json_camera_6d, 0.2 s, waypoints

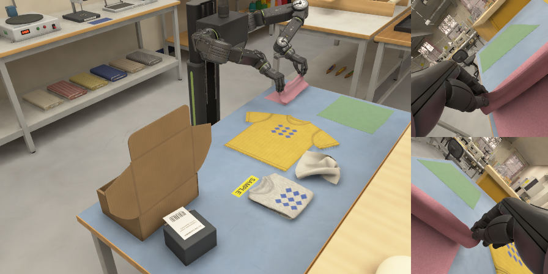R 381 -242 1821, 30 90 33, 71 3 -71, 0, tips 12 40 104, 19 44 106, 3 44 106, -11 38 103, -23 40 92. L 527 -343 1968, 30 90 33, -70 -2 71, 0, tips 12 -33 105, 19 -43 106, 4 -43 106, -10 -38 102, -23 -40 92. Base. Camera 882, -4 -84 -55
{"right": {"position": [0.381, -0.242, 1.821], "rotation": [0.643, -0.444, 0.625, 0.707, 0.029, -0.707], "gripper": 0.000, "thumb": [0.012, 0.040, 0.104], "index": [0.019, 0.044, 0.106], "middle": [0.003, 0.044, 0.106], "ring": [-0.011, 0.038, 0.103], "little": [-0.023, 0.040, 0.092]}, "left": {"position": [0.527, -0.343, 1.968], "rotation": [-0.646, 0.441, -0.623, -0.702, -0.023, 0.712], "gripper": 0.000, "thumb": [0.012, -0.033, 0.105], "index": [0.019, -0.043, 0.106], "middle": [0.004, -0.043, 0.106], "ring": [-0.010, -0.038, 0.102], "little": [-0.023, -0.040, 0.092]}, "base": [0.000, 0.000, 0.000]}

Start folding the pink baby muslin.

{"right": {"position": [0.368, -0.239, 1.838], "rotation": [0.643, -0.442, 0.625, 0.692, -0.014, -0.721], "gripper": 0.000, "thumb": [0.020, 0.078, 0.077], "index": [0.015, 0.019, 0.092], "middle": [0.004, 0.031, 0.099], "ring": [-0.010, 0.038, 0.103], "little": [-0.023, 0.040, 0.092]}, "left": {"position": [0.513, -0.339, 1.985], "rotation": [-0.646, 0.440, -0.624, -0.689, 0.015, 0.724], "gripper": 0.000, "thumb": [0.014, -0.051, 0.098], "index": [0.017, -0.033, 0.102], "middle": [0.004, -0.038, 0.103], "ring": [-0.010, -0.038, 0.102], "little": [-0.023, -0.040, 0.092]}, "base": [0.000, 0.000, 0.000]}
